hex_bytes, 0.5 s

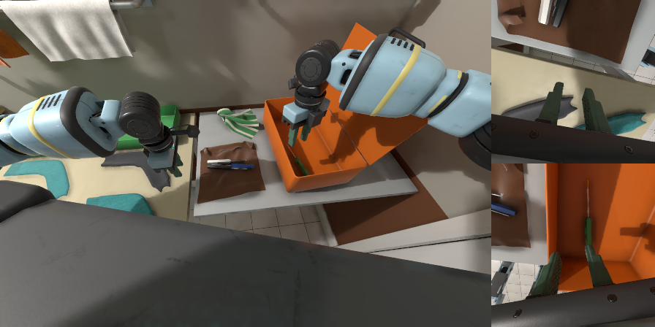R 159 378 331, 5 99 -11, 88 1 48, 35. L -209 434 261, 1 100 0, 13 0 -99, 29. Base. Head 9 57. Camera 1307, 0 84 54, 100 0 0

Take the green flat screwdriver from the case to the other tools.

77298897282A7829E6AED800800800800800800BD9800800800800800
